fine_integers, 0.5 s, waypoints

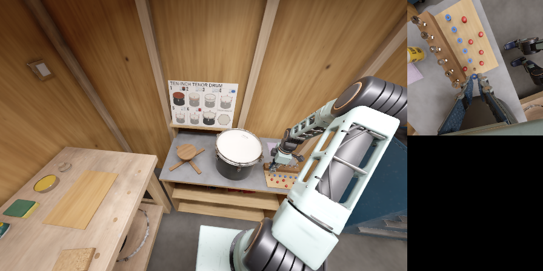R 472 -218 88, 0 0 -100, -98 19 0, 14. Base. Camera 1 143 808, 70 7 -71, 11 -99 0
47164,-21820,8764,-19934,24279,-49,1364,0,0,0

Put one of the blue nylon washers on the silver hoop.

49077,-17510,22871,-18745,25248,41,417,-1,1,0
